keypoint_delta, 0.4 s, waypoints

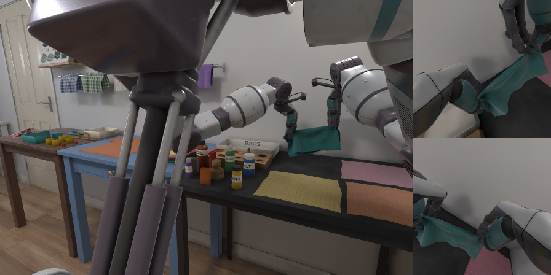R 542 148 950, 6 99 8, 46 -10 88, 0, tips 22 51 152, 31 68 154, 6 64 153. L 392 212 1025, 8 100 1, -54 5 -84, 0, tips 21 -45 154, 31 -63 155, 6 -61 155. Base. Camera 1120, 0 21 98, 100 1 0

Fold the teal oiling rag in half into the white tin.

R501500501498500498498500498t503525489i498482492m500496497 L493461501496501510495500510t503475491i498517493m501508496 B500500500
